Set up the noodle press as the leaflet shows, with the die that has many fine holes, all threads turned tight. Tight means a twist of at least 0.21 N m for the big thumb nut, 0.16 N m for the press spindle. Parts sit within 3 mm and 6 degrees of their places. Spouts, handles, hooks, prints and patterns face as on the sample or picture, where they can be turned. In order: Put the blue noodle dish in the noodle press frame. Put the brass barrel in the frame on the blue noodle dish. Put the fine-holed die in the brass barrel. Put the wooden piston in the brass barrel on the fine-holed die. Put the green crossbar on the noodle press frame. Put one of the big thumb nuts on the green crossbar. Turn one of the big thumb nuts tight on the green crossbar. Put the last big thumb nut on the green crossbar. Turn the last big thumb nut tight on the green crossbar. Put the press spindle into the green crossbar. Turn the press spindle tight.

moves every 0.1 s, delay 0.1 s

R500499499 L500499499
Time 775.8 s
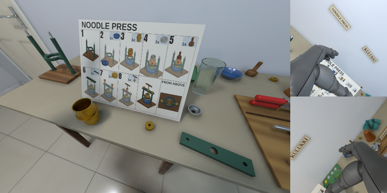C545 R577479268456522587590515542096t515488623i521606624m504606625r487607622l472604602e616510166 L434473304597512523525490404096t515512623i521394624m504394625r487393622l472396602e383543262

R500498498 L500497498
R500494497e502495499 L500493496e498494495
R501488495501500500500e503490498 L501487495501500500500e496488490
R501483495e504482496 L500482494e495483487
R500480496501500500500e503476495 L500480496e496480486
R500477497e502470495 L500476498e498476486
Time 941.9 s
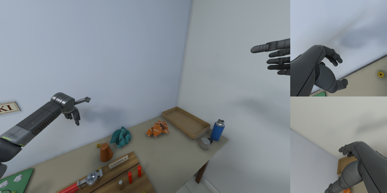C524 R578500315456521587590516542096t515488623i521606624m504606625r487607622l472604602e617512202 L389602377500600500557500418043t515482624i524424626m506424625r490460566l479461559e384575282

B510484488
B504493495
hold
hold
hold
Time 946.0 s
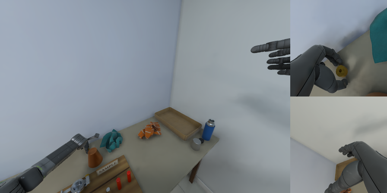C524 R578499315456521587590515542096t515488623i521606624m504606625r487607622l472604602e618512203 L389669377500600500558501418043t515482624i524424626m506424625r490460566l479461559e394601280

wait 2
Lt500495500i500507500m500505500
hold
Lt500495500i500507500m500505500
Lt499496500i500507500m500505500
Lt499496500i500507500m500505500
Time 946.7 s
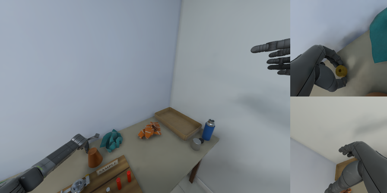C524 R578499315456521587590515542096t515488623i521606624m504606625r487607622l472604602e618512203 L389669377500600500558501418032t516477624i524431626m506429625r490460566l479461559e394601280

Lt500496500i500507499m500505500
Lt500498500i500502499m500505500
Lt501500500m500505500
Lt500497499i499502499m500501499
Lt501492498i499505499m500501499
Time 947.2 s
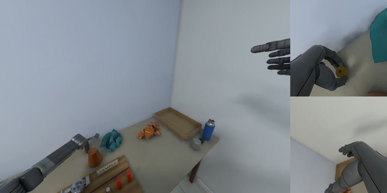C524 R578499315456521587590515542096t515488623i521606624m504606625r487607622l472604602e618512203 L389669377500600500558501419025t515476625i524436626m506436626r490460566l479461559e394601280

Lt500487497i499506499m500503498r500500497l500500498
Lt501486497i499507498m500505498l501500497
L500499500t501487497m500506498r500500497
L500497500i499508498r500500497l501499497
L500493500i499507498r500500497
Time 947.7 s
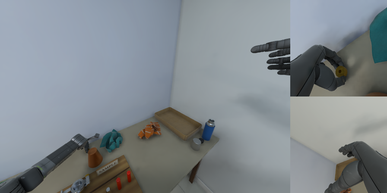C524 R578499315456521587590515542096t515488623i521606624m504606625r487607622l472604602e618512203 L389669377500600500558501419022t514474624i524437625m506436625r490460563l479461557e394601280

L500488500r500500497l500500498
L501482500r500500497l500500498e492490499
L501475500
L501467498t502488497r499499498l500499498
L503460496
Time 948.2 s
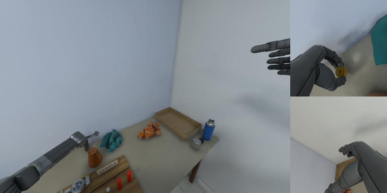C524 R578499315456521587590515542096t515488623i521606624m504606625r487607622l472604602e618512203 L389662377499600501558501419022t514474624i524437626m506436625r491460558l479460553e391598280

L505457490
L509454484r500499499l500499499
L511455478
L512455476
L513456474499499499500r500498499
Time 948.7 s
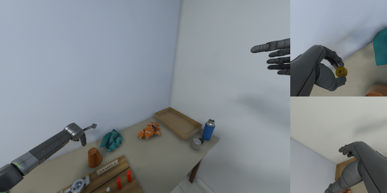C524 R578499315456521587590515542096t515488623i521606624m504606625r487607622l472604602e618512203 L392642371499600501558501419022t515474624i524437626m506436625r490459557l478459551e383591274

L514456474e485480488
L513459476e488482490
L512462478
L511469481
L509474486
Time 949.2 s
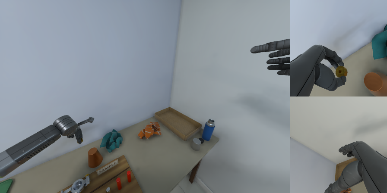C524 R578500315456521587590515542096t515488623i521606624m504606625r487607622l472604602e618513203 L399622359500600501559501419022t515474624i524437626m506436625r490457556l478458551e377583268

L505482491
L503491496
L501498499
hold
hold
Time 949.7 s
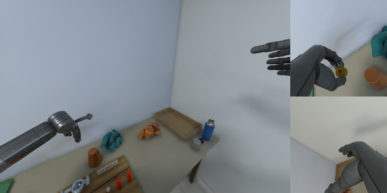C524 R578500315456521587590515542096t515488623i521606624m504606625r487607622l472604602e618513203 L401614354500600500559500419022t515474624i524437626m506436625r490457556l478458551e375580267

hold
hold
L501499501
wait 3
B499502500
B496506501
B492513503
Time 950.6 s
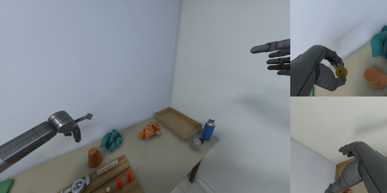C524 R578500315456521587590515542096t515488623i521606624m504606625r487607622l472604602e618513203 L401614354500600500559500419022t515474624i524437626m506436625r490457556l478458551e375580267

B487521505
B482529506
B478536507
B474541508
B471547510
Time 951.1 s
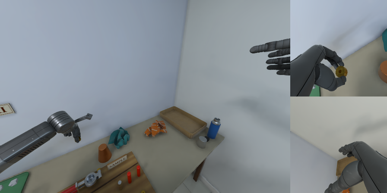C524 R577500315456521587590515542096t515488623i521606624m504606625r487607622l472604602e620512204 L400614354500600500559500419022t515474624i524437626m506436625r490457556l478458551e377580268

L500499500 B468551511
B466556512
B463559512
B462561512
B461562512
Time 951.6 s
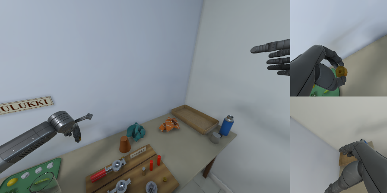C524 R578500315456521587590515542096t515488623i521606624m504606625r487607622l472604602e621513204 L401614354500600500559500419022t515474624i524437626m506436625r490457556l478458551e378580269

B460563513
B461562513
B461562513
B463560512
B465556512
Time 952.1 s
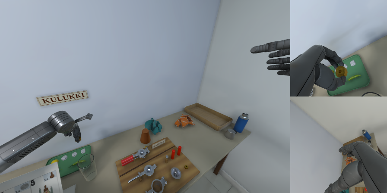C524 R578499315456521587590515542096t515488623i521606624m504606625r487607622l472604602e622513205 L401614354500600500559500419022t515474624i524437626m506436625r490457556l478458551e379580270

B467553511
B470547510
L504499502500500501500 B473543509
B477537508
L502499501 B482530506
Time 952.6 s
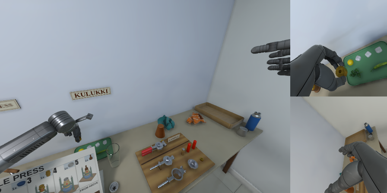C524 R578499315456521587590515542096t515488623i521606624m504606625r487607622l472604602e621513204 L402614355500600500559500419022t515474624i524437626m506436625r490457556l478458551e378581270

B485524505
B490517503
B495509502
B498504501
B497506501
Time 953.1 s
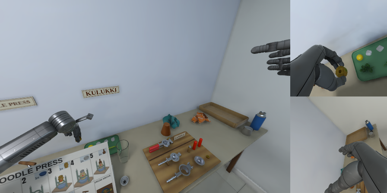C524 R578499315456521587590515541096t515488623i521606624m504606625r487607622l472604602e620513204 L402614355500600500559500419022t515474624i524437626m506436625r490457556l478458551e377581269

B494513502
B491522504
B488529506
B485537507
B482543508
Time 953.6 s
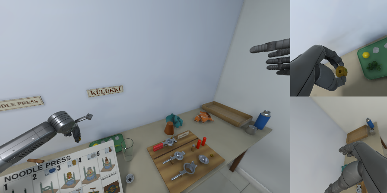C524 R577500315456521587590515542096t515488623i521606624m504606625r487607622l472604602e619512203 L400614354499600500559500419022t515474624i524437626m506436625r490457556l478458551e376580268

B480549509
B478552510
B476557511
B474560511
B473563511
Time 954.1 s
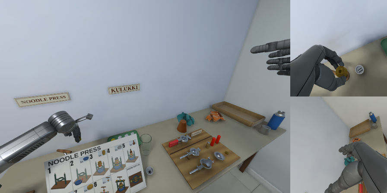C524 R578500315456521587590515542096t515488623i521606624m504606625r487607622l472604602e621513204 L401614354499600500559500419022t515474624i524437626m506436625r490457556l478458551e378580269

B472566512
B472565513
Lt503488498 B472566513
B473565512
B473564512
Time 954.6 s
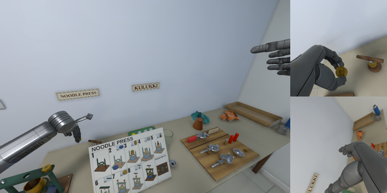C524 R578499315456521587590515542096t515488623i521606624m504606625r487607622l472604602e622513204 L401614354500600500559500419022t515474625i524437626m506436625r490457556l478458551e379580269

B474561512
B475558511
B478554510
B479549509
Lt500487497 B482543508
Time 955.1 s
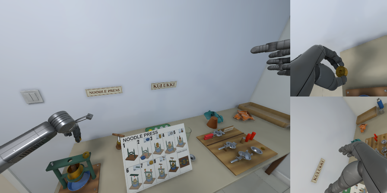C524 R578499315456521587590515542096t515488623i521606624m504606625r487607622l472604602e622513204 L401614355500600500559500419022t516474625i524437626m506436625r490457556l478458551e379581269

B485536507
B488530506
B490523504
B493516502
B497508501
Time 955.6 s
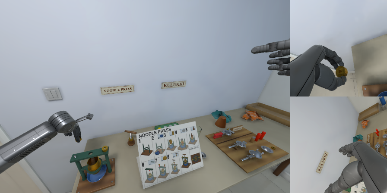C524 R578499315456521587590515542096t515488623i521606624m504606625r487607622l472604602e621513204 L402614355500600500559500419022t515474625i524437625m506436625r490457556l478458551e377581268

hold
hold
hold
hold
hold
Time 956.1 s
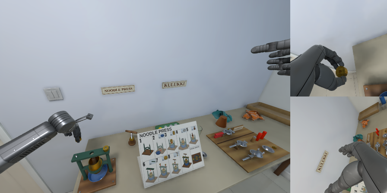C524 R578500315456521587590515542096t515488623i521606624m504606625r487607622l472604602e618513203 L401614354500600500559500419022t515474625i524437625m506436625r490457556l478458551e375581267

L501496496
L505493492
L509488486
L511486482
L513483475
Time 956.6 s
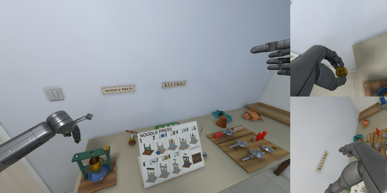C524 R578500315456521587590515542096t515488623i521606624m504606625r487607622l472604602e619513203 L403611350500600500559500419022t515474625i524437625m506436625r490457556l478458551e375580266

L515484471500499500500
L516493468
L515503470
L512509475499499499500
L509510481
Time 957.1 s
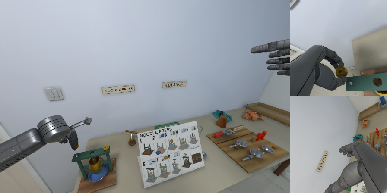C524 R578500315456521587590515542096t515488623i521606624m504606625r487607622l472604602e618513203 L410608336499600501560501420022t515474625i524437625m506436625r490457556l478458551e372577261

L506509487
L504506492
L502503496
hold
hold
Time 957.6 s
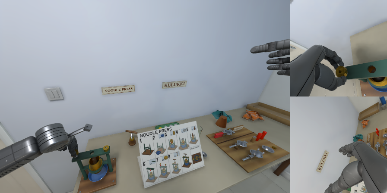C524 R578500315456521587590515542096t515488623i521606624m504606625r487607622l472604602e618513203 L413611331500600500560500420022t515474625i524437625m506436625r490457556l478458551e370577258

hold
L500501503
L500503504
L500506503
L500506502
L500507502
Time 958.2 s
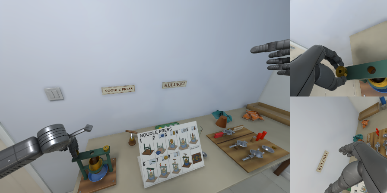C524 R578500315456521587590515542096t515488623i521606624m504606625r487607622l472604602e618513203 L413613331500600500560500420022t515474625i524437625m506436625r490457556l478458551e371578258

L500507501
L501506501
L500504501
L500502501
hold
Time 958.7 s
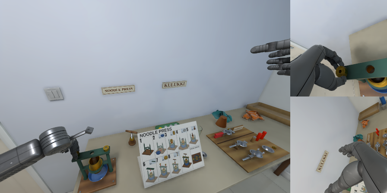C524 R578500315456521587590515542096t515488623i521606624m504606625r487607622l472604602e618513203 L413616332500600500560500420022t515474625i524437625m506436625r490457556l478458551e371578258

hold
Lt501494498i499503499m500502499
Lt500501500i500501500m500501500
Li500499500m500499500
Lt500501500i500498500m500498500
Lt500501500i500498500m500497500
Lt500502500i500497500m500497500
Lt500507500i500491500m500492500r500501504l500501501
Lt500507500i499489500m500491500l501502505
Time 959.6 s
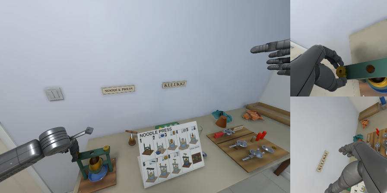C524 R578500315456521587590515542096t515488623i521606624m504606625r487607622l472604602e618513203 L413616332500600500560500420030t515478625i525434626m506433625r490457556l478458551e371578257

Lt500504500r500502507l500501504
Ll500501502
Lr500500503l500500502
Lm500499500r500500502
Lr500500502
Ll500500502
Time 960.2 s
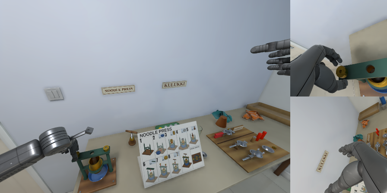C524 R578500315456521587590515542096t515488623i521606624m504606625r487607622l472604602e618513203 L413616332500600500560500420044t515483625i524423626m507424625r490459565l478460557e371578257

Lr500501501
hold
Ll501500501
L500500502
L498501507
L495501511
L488501508
L482500503
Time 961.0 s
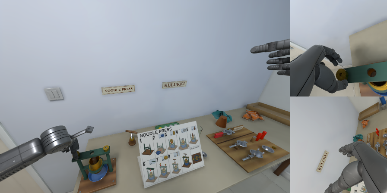C524 R578500315456521587590515542096t515488623i521606624m504606625r487607622l472604602e618513203 L411617334500600500560500420047t515486625i524423626m507423625r490460566l479460559e371579258

L480500506t500495499
L483500513t499491499
L492500520t500488499
R500500504 L503500524t503485499
L515500520t506489500
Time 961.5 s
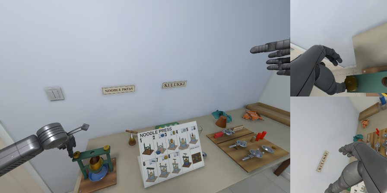C524 R578499315456521587590515542096t515488623i521606624m504606625r487607622l472604602e619513204 L405617339500600500560500420047t509486624i524423626m507423625r490460566l479460559e370578257

L523500512t510493500e510507520
L522500497t507500501
L516499485t503503501
L504499478t499505501
L494499479t498505500
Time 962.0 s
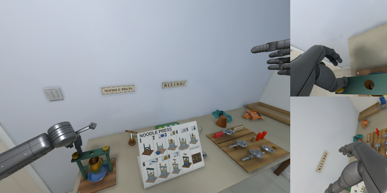C524 R578500315456521587590515542096t515488623i521606624m504606625r487607622l472604602e618513203 L412617338500600500560500420038t519477624i524423626m507423625r490460566l479460559e373580262

L485500485t495507500
L479501493t491505500
L479500505t490499500
L482500514t491494499
L492500521t495491499
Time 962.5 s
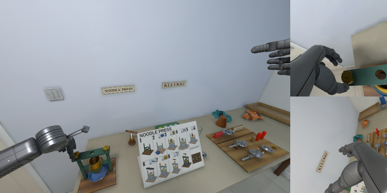C524 R578499315456521587590515542096t515488623i521606624m504606625r487607622l472604602e618513204 L406617335500600500560500420053t512491625i524423626m507423625r490460566l479460559e369576256

L503500524t500489500
L515500520t505490500
L522499512t508494500
L522499498t511499501
L517500485t509504501
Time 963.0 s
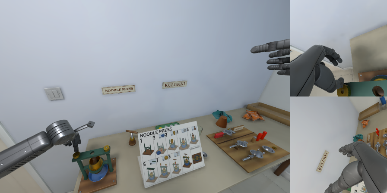C524 R578499315456521587590515541096t515488623i521606624m504606625r487607622l472604602e619513203 L410617342500600500560500420036t511475623i524423626m507423625r490460566l479460559e373580262

L505500478t505506501
L495501478t502509501
L485500485t497510501
L480501493t493508501
L478500504
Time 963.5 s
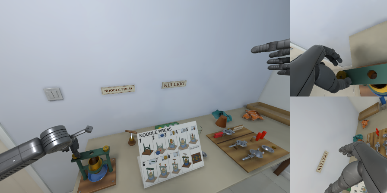C524 R578500315456521587590515542096t515488623i521606624m504606625r487607622l472604602e618513203 L410617334501600500560500420048t524487624i524423626m507423625r490460566l479460559e370579258

L482500513t491496500
L491500521500500501500t492490500
L501500525t496485500
L513500521t503484500
L522500513t510486500
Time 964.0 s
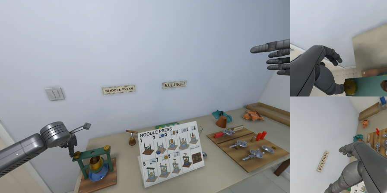C524 R578499315456521587590515542096t515488623i521606624m504606625r487607622l472604602e619513204 L406617341500600500560500420049t503487623i524423626m507423625r490460566l479460559e372579259

L524500499t513492500
L518500487t512500501
L506500479t508505501
L495500478t504509502
L486501484t499511502
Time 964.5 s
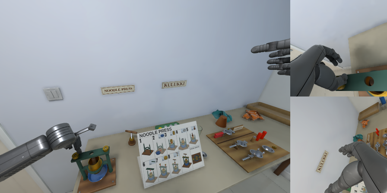C524 R578500315456521587590515542096t515488623i521606624m504606625r487607622l472604602e618513203 L412617337500600500560501420034t522472623i524423626m507423625r490460566l479460559e372581261

L480501492t494512502
L478501503t492508501
L480501513t489500500e498494498
L489501521t490492500
L498500524t489483500
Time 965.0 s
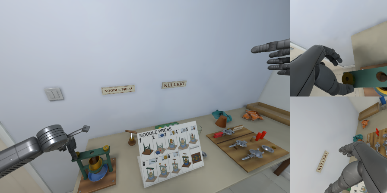C524 R578499315456521587590515542096t515488623i521606624m504606625r487607622l472604602e618513204 L406617336500600500560500420063t521502624i524423626m507423625r490460566l479460559e369578257

L509499523t493476499
L516499518t503471499
L520499505t514472500
L519499491t521481501
L512500481t519496502
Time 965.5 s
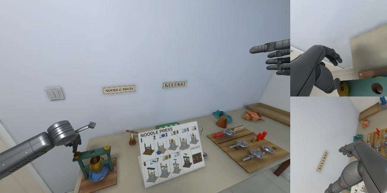C524 R578499316456522587590515541096t515488623i521606624m504606625r487607622l472604602e620512204 L411617341500600500560500420030t503468620i524423626m507423625r490460566l479460559e374581262

L500500478t512506503
L489500483t508515504
L482500490t502524506
L482500499t495529507
L484501507t491532506
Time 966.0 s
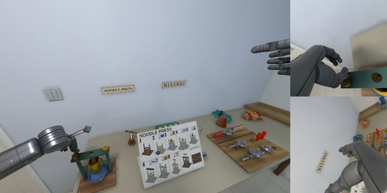C524 R578500315456521587590515542096t515488623i521606624m504606625r487607622l472604602e618513202 L407617335500600501561501420022t531461619i524423626m507423625r490460566l479460559e370578256

L495502513t489534505
L505503516t489531502
L515503514t487527500
L522504508t488524499
L523504495t492522499
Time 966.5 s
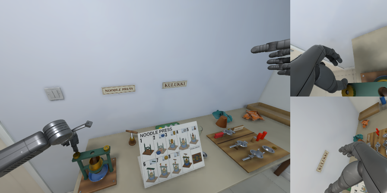C524 R578499315456521587590515542096t515488623i521606624m504606625r487607622l472604602e619513203 L407616342500600501561500421043t514482624i524423626m507423625r490460566l479460559e373580260

L519503483t496522499
L508503474t497524499
L495501475t494514498
L485499484t502491501
L482500495t505482502
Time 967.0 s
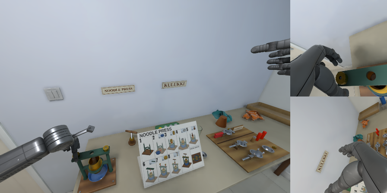C524 R578499315456521587590515542096t515488623i521606624m504606625r487607622l472604602e618513204 L411617335499600500560501420064t509503623i524423626m507423625r490460566l479460559e371580260

L483500507t505483501
L486500513t503490500
L489499507t502493500
L493499496t504491500
L505499484t505492500
